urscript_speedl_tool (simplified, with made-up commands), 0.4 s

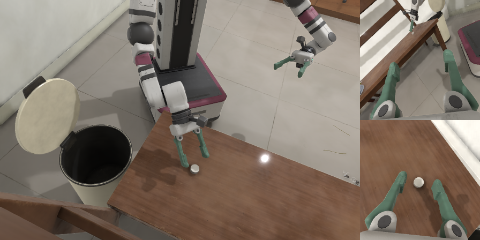R 119 641 354, 37 65 -67, -87 0 -49, 60. L 536 601 784, -74 20 -64, -56 34 75, 100. Camera 695, 9 79 61, 99 -11 0

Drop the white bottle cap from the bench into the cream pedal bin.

right: speedl(in_tool([-0.003, 0.000, 0.002, 0.00, 0.00, 0.00]), a=5)
right: rq_move(102)
left: speedl(in_tool([-0.004, 0.002, 0.001, 0.00, 0.00, 0.00]), a=5)
left: rq_move(0)
